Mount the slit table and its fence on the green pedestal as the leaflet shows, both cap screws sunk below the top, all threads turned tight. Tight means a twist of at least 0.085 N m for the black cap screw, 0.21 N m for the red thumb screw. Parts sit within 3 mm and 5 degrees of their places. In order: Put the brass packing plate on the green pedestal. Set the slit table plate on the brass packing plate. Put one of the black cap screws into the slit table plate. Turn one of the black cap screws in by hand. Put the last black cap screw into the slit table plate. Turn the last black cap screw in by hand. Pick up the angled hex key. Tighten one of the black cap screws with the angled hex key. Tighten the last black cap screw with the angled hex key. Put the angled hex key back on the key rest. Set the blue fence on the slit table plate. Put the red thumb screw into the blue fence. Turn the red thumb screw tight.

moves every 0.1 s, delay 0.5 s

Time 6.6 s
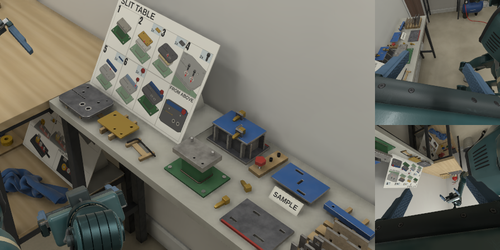C539 R449688429469553579410509458110e470725350 L400681524567551446427533440110e325717562

hold
R500497500 L500497500
R500491500e500491500 L500491500e500491500
R500483500e500483500 L500483500e500483500
R500476500e500475499 L500476500e499475500
R500474500e501473498 L500474500e498472500
R500476500e501476499 L500476500e499475500
R500479500e500479500 L500479500e500479500
R500480500e500480501 L500480500e500480500
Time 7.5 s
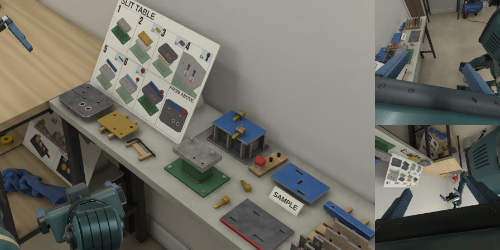C539 R449684429469553579410509458110e470720350 L400677524567551446427533440110e325713562

R500484500e499485502 L500483500e502485500
R500491500e499493503 L500491500e504494499
hold
hold
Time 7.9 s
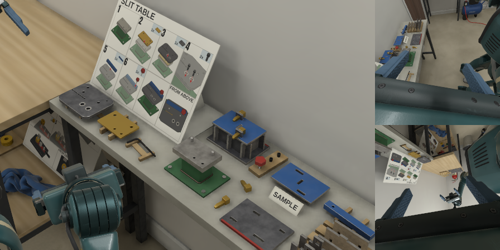C539 R449674429469553579410509458110e470710349 L400666524567551446427533440110e324702562

hold
hold
hold
B504498506
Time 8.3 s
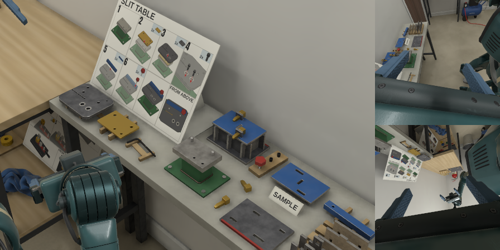C539 R449669429469553579410509458110e470706350 L400662524567551446427533440110e325698562

B511493519
B521487536
B529482550
B536479561
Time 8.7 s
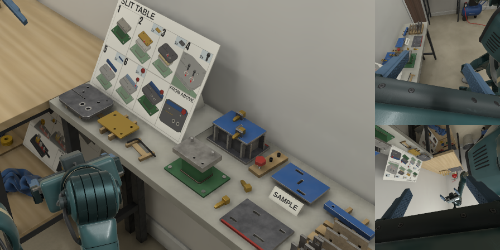C539 R449669429469553579410509458110e470706350 L400662524567551446427533440110e325698562

B541476569
B543475572
B543475571
B541477568
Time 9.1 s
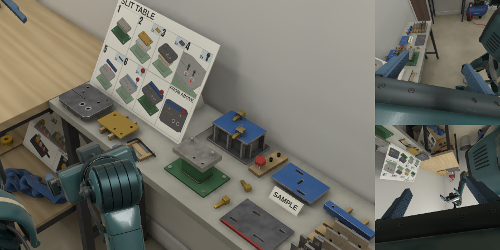C539 R458669436462553576414510450110e486706360 L400662527572551453433533434110e323698558

B535480559
B528484547
B519488534
B510494518
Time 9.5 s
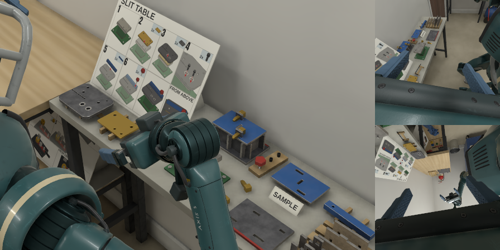C539 R477669456447553566426509433110e520706387 L401662533580551469448533421110e319698547

hold
hold
hold
hold
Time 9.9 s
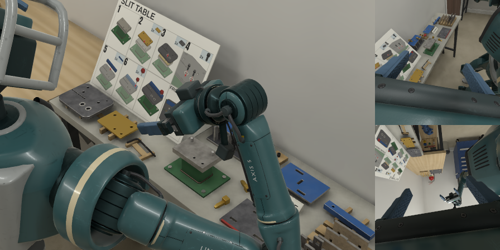C539 R487669473438553557437509423110e540706411 L401662538584551480460533414110e318698539

hold
hold
L500501501500500500480
L504508504500501502500
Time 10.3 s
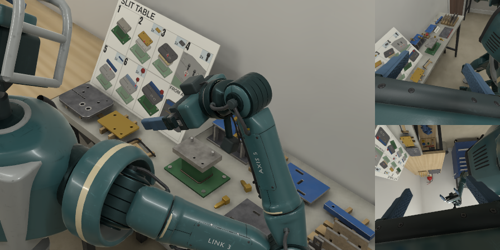C539 R487669474437553557438510422110e541706412 L400662538584551481461533414110e317698539

L510518508501501504500
L517532515501502507500
L522543521502503510500
L525550524502503511500
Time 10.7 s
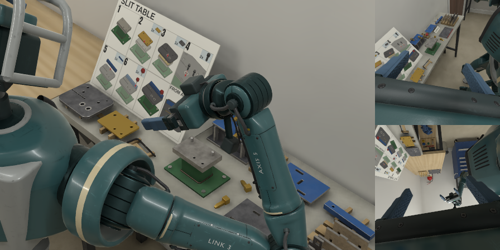C539 R487669474437553557438509422110e541706412 L401662538584551481461533414107e317698539

L526552525502503511500e517509512
L526553525502503511500e525516516
L526553525502504512500
L527553526502504512500
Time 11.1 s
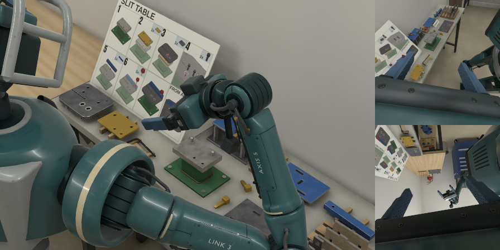C539 R487669474437553557438509422110e541706412 L407675544578560479455530416090e318699540

L527552526502503512500
L526553526502503512500
L527553526503504512500
L527553526503504512500
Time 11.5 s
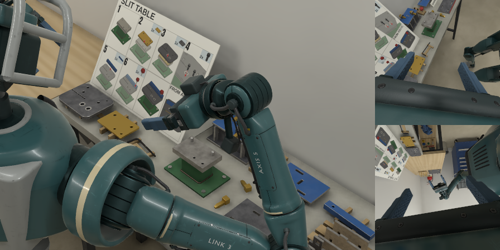C539 R487669474437553557438510422110e541706412 L420700555563574476444522420090e327704545

L527552526502503512500
L526552526502503511500
L526552526502504511500
L525551522502503510500
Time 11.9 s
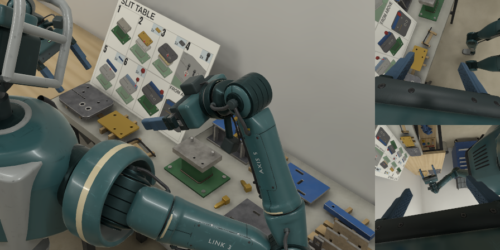C539 R487669474437553557438510422110e541706412 L429720564550583475437515424090e342711551

L523548518502502509500
L517538511502502506500
L511525504501501503500
L505512501
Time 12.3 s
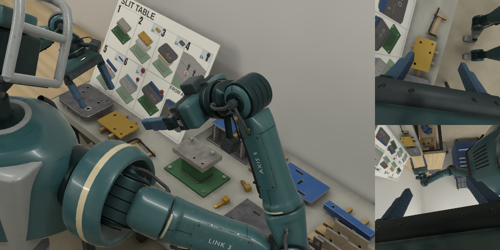C539 R487669474437553557438510422110e541706412 L440742574534590474431505428090e358714554

hold
hold
L500500500
L500501500
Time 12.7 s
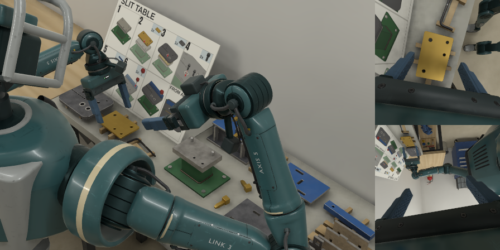C539 R487669474437553557438509422110e541706412 L447758579524594474428500431090e370716554

L500503501500501500500
L501507502500502500500
L503512500
L504516497
L503511497
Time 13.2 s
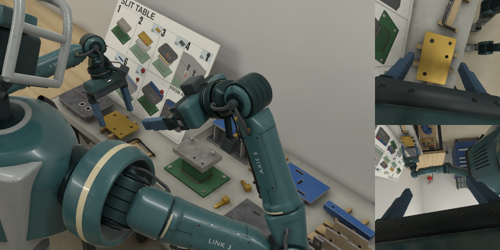C539 R487669474437553557438509422110e541706412 L448759579524594475428500430090e370717554

hold
L500500501501500500500
hold
L500500500500500500460
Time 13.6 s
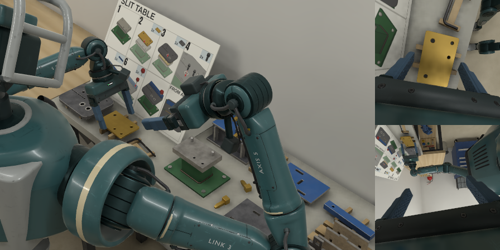C539 R487669474437553557438509422110e541706412 L449765578524594474427500432090e372718554

L500500500500500500460
L500500500500500500460
L500500500500500500460
L500500500500500500460
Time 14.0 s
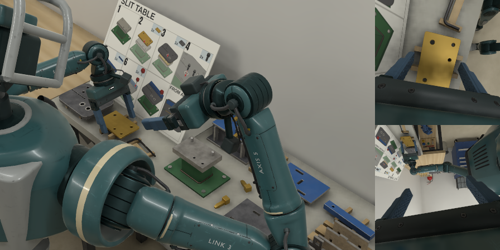C539 R487669474437553557438509422110e541706412 L449765578524594475427500432090e372718553

L500500500500500500490
L500499500500500500490
L500496500500500500490
L500491500
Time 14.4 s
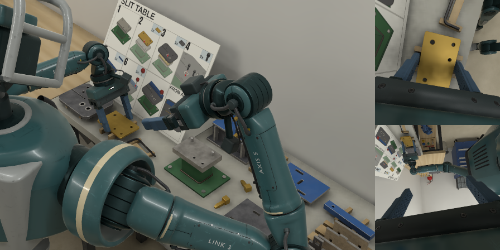C539 R487669474437553557438509422110e541706412 L449765578524594475427500432068e372718553

L500483500
L501477498
L505477492
L511481483e506501499
L520479471
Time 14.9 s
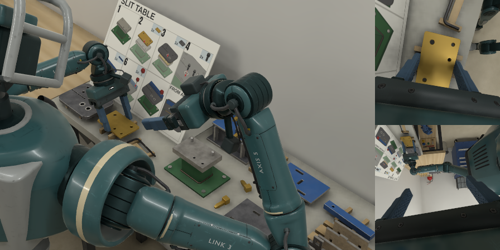C539 R487669474437553557438509422110e541706412 L449764578523594475427500432068e372718554

L527474460
L531472453
L532474451499500500500
L533479450
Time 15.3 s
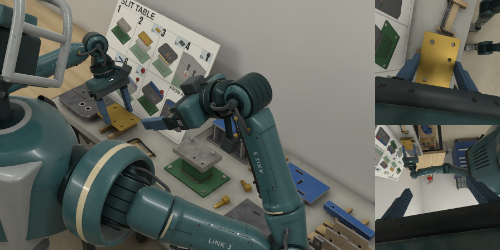C539 R487669474437553557438509422110e541706412 L451755575524594475427500432068e372716554

L534482449
L535486447
L535490447e538503486
L534495448500499500500
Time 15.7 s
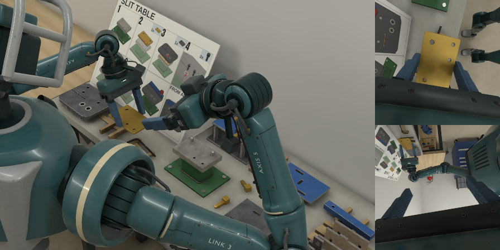C539 R487669474437553557438509422110e541706412 L463745556524594475427500432068e381716554

L533499451
L526501462
L517501474
L508500487
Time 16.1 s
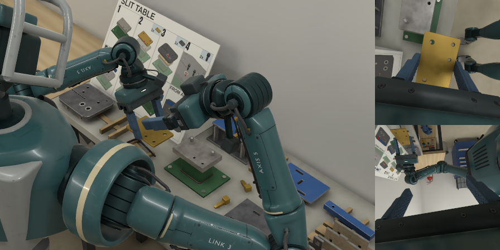C539 R487669474437553557438509422110e541706412 L478739535523594475427500432068e396716550

L503499496
hold
hold
L505499506
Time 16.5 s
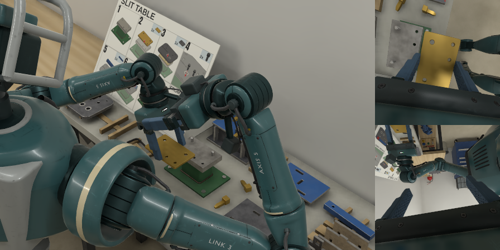C539 R487669474437553557438509422110e541706412 L489739517524594476428500431068e407717544

L512500513
L522500521
L528501527499501499500
L528503527
L523506523
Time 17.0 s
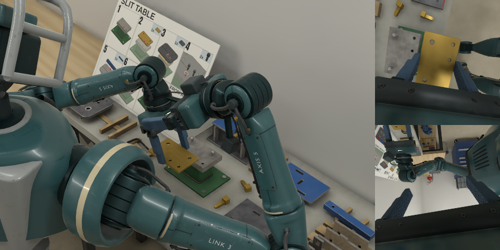C539 R487669474437553557438509422110e541706412 L490739517524594475428500431068e409716543

L514507514
L505507506
L501505502
hold
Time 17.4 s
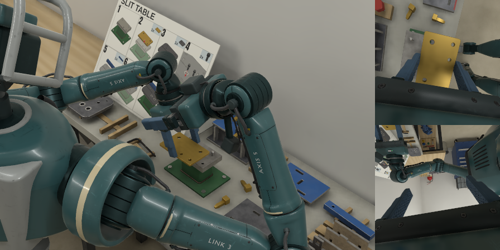C539 R487669474437553557438509422110e541706412 L499740526523594474427499432068e415710542

hold
hold
hold
hold
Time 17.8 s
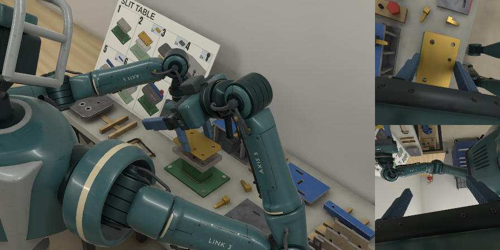C539 R487669474437553557438509422110e541706412 L505744531524594474427500432068e418709540

L499498499
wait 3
L500500500
L501502500
L501504500501500499500
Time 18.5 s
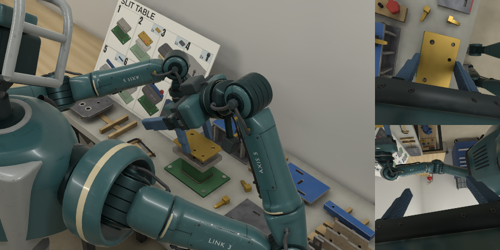C539 R487669474437553557438509422110e541706412 L504744531524594474427500432068e418709540

L500505500
L499505500500500500500e500506497
L500506500
L501505500
L500504500
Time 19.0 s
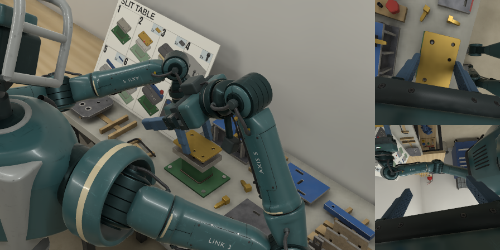C539 R487669474437553557438509422110e541706412 L505745531524594475427501432068e418709540

L500504500
L500503500
hold
hold
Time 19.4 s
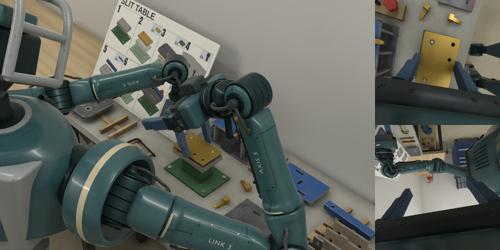C539 R487669474437553557438509422110e541706412 L505748531524594475427501432068e418711539

L500499500500500500500
hold
hold
hold
L500500500500500500518
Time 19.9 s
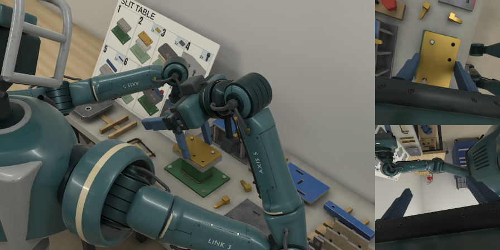C539 R487669474437553557438509422110e541706412 L505748531524594474427500432068e418711539

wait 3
L500499500
L499495499
L499489499
L499482500
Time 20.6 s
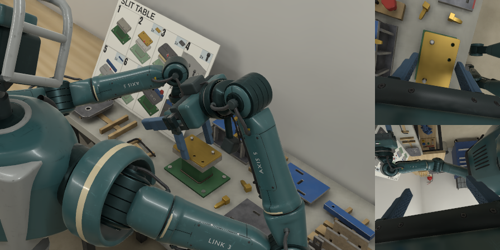C539 R487669474437553557438509422110e541706412 L505748531524594474427500432084e418711539

L500480500
L500487500
hold
hold
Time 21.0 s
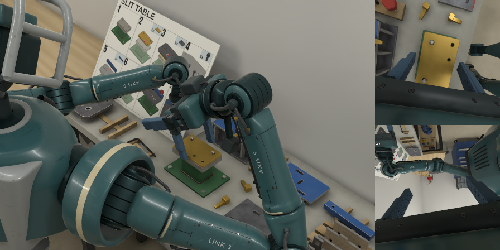C539 R487669474437553557438509422110e541706412 L504747531524594474427500432086e418711539

hold
hold
hold
L501501501
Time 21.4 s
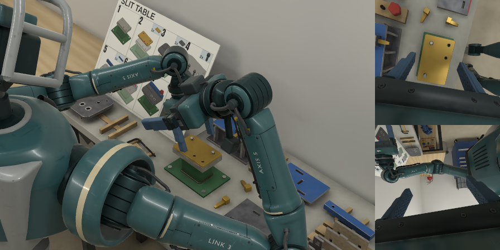C539 R487669474437553557438509422110e541706412 L504741531524594475427500432086e418708540

hold
L500500500
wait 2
R505506505500498497460 L495498507500492497460
R511513512501496493460 L489496515500482494460
R519523522501493487460 L479495525501470491460
